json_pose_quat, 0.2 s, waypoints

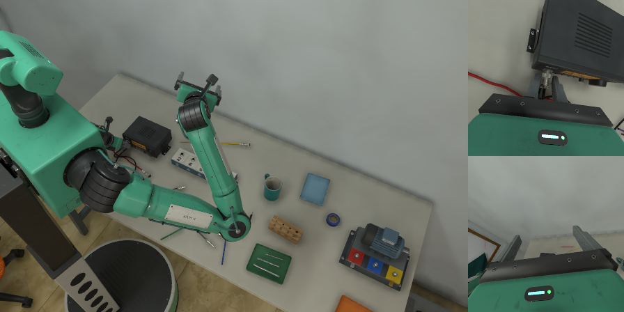R 496 -180 1517, 71 63 -31, 54 -77 -34, 110. L 416 301 846, 56 -2 -83, 26 -95 20, 25. Base. Camera -119 -868 2388, 45 39 -81, 68 -74 2
{"right": {"position": [0.496, -0.180, 1.517], "rotation": [0.306, -0.797, -0.146, -0.499], "gripper": 0.110}, "left": {"position": [0.416, 0.301, 0.846], "rotation": [0.059, 0.943, 0.154, 0.288], "gripper": 0.025}, "base": [0.000, 0.000, 0.000]}

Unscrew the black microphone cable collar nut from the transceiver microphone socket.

{"right": {"position": [0.495, -0.182, 1.518], "rotation": [0.306, -0.797, -0.147, -0.500]}, "left": {"position": [0.416, 0.299, 0.845], "rotation": [-0.152, 0.950, 0.094, 0.255]}, "base": [0.000, 0.000, -0.001]}
